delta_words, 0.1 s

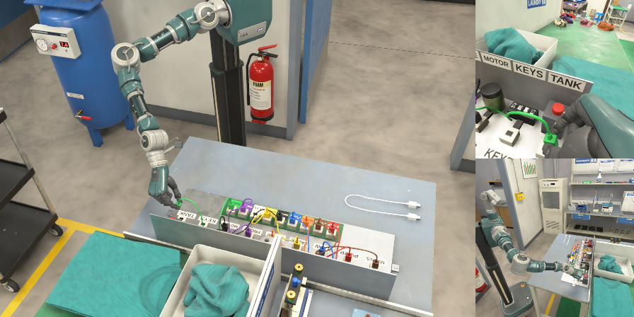R -259 1109 984, 45 88 -15, -33 0 -95, 2, tips 16 35 124, 16 58 125, 7 45 63, -10 43 56, -22 42 51. Base. Camera 2003, -4 68 73, 100 5 0

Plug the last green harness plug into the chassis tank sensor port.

R right 4 down 11 near 5 tipnear 3 cw 1 tipright 7 close 2t502514495i502486495m500500500r500500500l501500501 B500500500
